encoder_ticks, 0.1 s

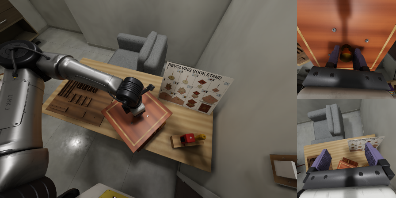R joints 129 -2 -96 45 -86 85 -132, 647 30 727, 64 0 -77, 0 -100 0, 94. L joints 97 40 -103 131 -91 80 -128, 371 128 299, 0 0 -100, -63 -78 0, 39. Torso joints 437. Base. Head 17 63. Camera 220 19 766, 43 13 -89, 30 -95 0
3513,2022,952,2564,1066,3014,543,94,3154,2500,882,3543,1010,2962,592,39,437,0,0,2048,2245,2766

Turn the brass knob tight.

3514,2020,952,2559,1066,3015,540,94,3157,2499,881,3543,1013,2962,883,39,436,0,0,2048,2245,2765
